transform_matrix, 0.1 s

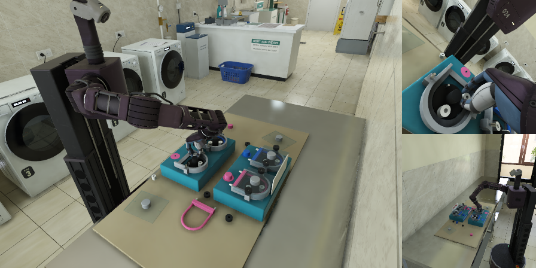R 439 -115 102, 1 1 -100, -90 43 0, 10, tips 12 26 104, 20 47 105, 5 50 105, -8 36 47, -18 35 43. Base. Camera 605 -854 691, -15 82 -55, 99 15 -5
matrix: -0.427 -0.904 0.007 0.439 -0.904 0.427 0.013 -0.115 -0.015 -0.001 -1.000 0.102; gripper: 0.010; thumb: 0.012 0.026 0.104; index: 0.020 0.047 0.105; middle: 0.005 0.050 0.105; ring: -0.008 0.036 0.047; little: -0.018 0.035 0.043
base: 0.000 0.000 0.000

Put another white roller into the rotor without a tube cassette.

matrix: -0.427 -0.904 0.006 0.439 -0.904 0.427 0.013 -0.115 -0.014 0.000 -1.000 0.097; gripper: 0.000; thumb: 0.014 0.036 0.101; index: 0.018 0.040 0.103; middle: 0.005 0.044 0.103
